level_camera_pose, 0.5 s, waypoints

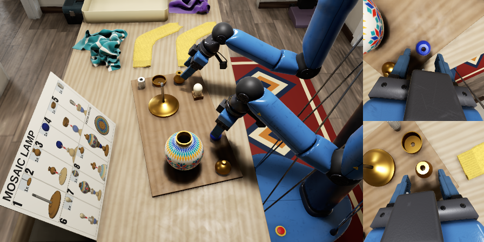R 17 768 887, -55 83 11, 20 0 98, 64. L 129 765 592, -23 96 18, 60 0 80, 56. Base. Camera 848, 0 78 63, 100 0 0
R504692472445583511520500598064 L532691398477596518560500580056 B500500500

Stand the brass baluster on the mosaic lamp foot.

R498705473445583511520500598064
